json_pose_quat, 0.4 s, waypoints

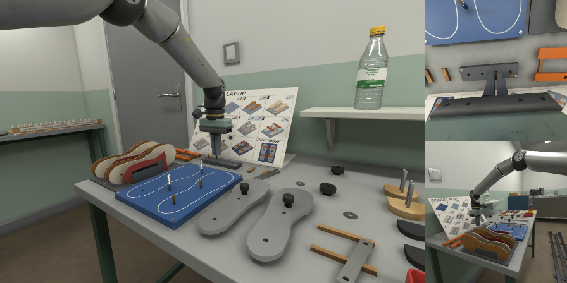R 726 3 31, 0 0 -100, 0 100 0, 4. Base. Camera 171 -399 222, 78 59 -22, 59 -80 -3
{"arm": {"position": [0.726, 0.003, 0.031], "rotation": [0.002, -0.001, 1.000, 0.000], "gripper": 0.004}, "base": [0.000, 0.000, 0.000]}

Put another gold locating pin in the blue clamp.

{"arm": {"position": [0.673, 0.007, 0.089], "gripper": 0.000}}
